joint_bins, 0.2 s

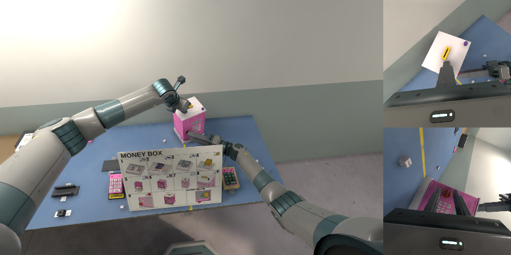R joints 19 14 -25 58 -59 42 148, 688 -62 96, 56 82 -13, -11 23 97, 40. L joints 62 15 -75 81 -134 64 30, 749 -33 232, 43 -29 -85, -57 -82 -1, 0. Torso joints 917. Base. Camera 131 -7 856, 63 -7 -78, -10 -99 0

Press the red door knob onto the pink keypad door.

114 140 128 151 129 124 134 85 130 129 129 132 128 130 130 1 128 128 128 128
